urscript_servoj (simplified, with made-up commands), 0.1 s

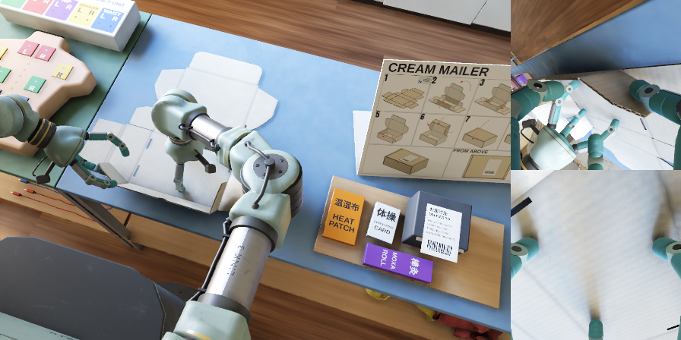R joints 74 9 -102 72 104 -85 -28, 518 -11 16, -1 0 -100, -49 87 0, 126, tips 0 -70 146, 61 35 147, -62 36 146. L joints 54 56 -80 107 114 -51 -40, 427 141 79, 4 -71 -71, -4 71 -71, 74, tips 0 46 146, 38 -23 146, -39 -23 146. Torso joints 348. Base. Camera 166 -278 921, 39 11 -92, 29 -96 1
right: servoj([1.2894, 0.1532, -1.7763, 1.2641, 1.8083, -1.4906, -0.4813])
right: rq_move(30)
right: set_thumb([0.000, -0.070, 0.146])
right: set_index([0.061, 0.035, 0.147])
right: set_middle([-0.062, 0.036, 0.146])
left: servoj([0.9491, 0.9695, -1.3944, 1.8606, 1.9918, -0.8879, -0.6963])
left: rq_move(121)
left: set_thumb([0.000, 0.046, 0.146])
left: set_index([0.038, -0.023, 0.146])
left: set_middle([-0.039, -0.023, 0.146])
set_torso([0.348])
set_base([0.000, 0.000, 0.0000])

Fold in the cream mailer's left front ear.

right: servoj([1.2638, 0.1480, -1.7841, 1.2485, 1.7775, -1.4685, -0.4904])
right: rq_move(29)
right: set_thumb([0.000, -0.069, 0.147])
right: set_index([0.060, 0.036, 0.147])
right: set_middle([-0.063, 0.035, 0.146])
left: servoj([0.9704, 0.8952, -1.3730, 1.8232, 2.0243, -0.8776, -0.6877])
left: rq_move(123)
left: set_thumb([0.000, 0.045, 0.146])
